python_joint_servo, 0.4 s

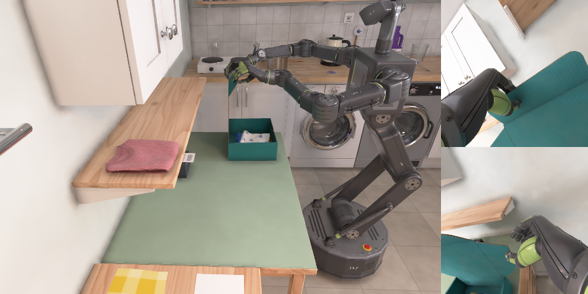R joints 91 50 -94 72 120 -19 30, 697 -220 1134, 29 79 -54, 96 -23 18, 32, tips 15 23 124, 21 70 125, 4 70 125, -12 70 121, -28 72 109. L joints 81 24 -80 95 -14 -70 85, 678 56 1199, 87 3 -49, -49 -1 -87, 3, tips 15 -35 124, 21 -53 126, 4 -53 124, -13 -51 123, -27 -58 110. Torso joints 460. Base. Camera 668 1381 1625, 6 -86 -51, -100 -5 -3
right.servo_j([1.595, 0.870, -1.640, 1.255, 2.102, -0.324, 0.520])
right.gripper.move(0.032)
right.move_thumb(0.015, 0.023, 0.124)
right.move_index(0.021, 0.070, 0.125)
right.move_middle(0.004, 0.070, 0.125)
right.move_ring(-0.012, 0.070, 0.121)
right.move_little(-0.028, 0.072, 0.109)
left.servo_j([1.406, 0.424, -1.396, 1.659, -0.246, -1.230, 1.487])
left.gripper.move(0.003)
left.move_thumb(0.015, -0.035, 0.124)
left.move_index(0.021, -0.053, 0.126)
left.move_middle(0.004, -0.053, 0.124)
left.move_ring(-0.013, -0.051, 0.123)
left.move_little(-0.027, -0.058, 0.110)
torso.move(0.460)
base.move(0.000, 0.000, 0.000)

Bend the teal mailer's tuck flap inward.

right.servo_j([1.593, 0.868, -1.638, 1.252, 2.104, -0.325, 0.518])
right.move_little(-0.027, 0.072, 0.110)
left.servo_j([1.350, 0.425, -1.426, 1.675, -0.406, -1.254, 1.559])
left.gripper.move(0.000)
left.move_thumb(0.016, -0.042, 0.122)
left.move_index(0.020, -0.049, 0.125)
left.move_middle(0.004, -0.054, 0.125)
left.move_ring(-0.011, -0.045, 0.120)
left.move_little(-0.026, -0.056, 0.109)
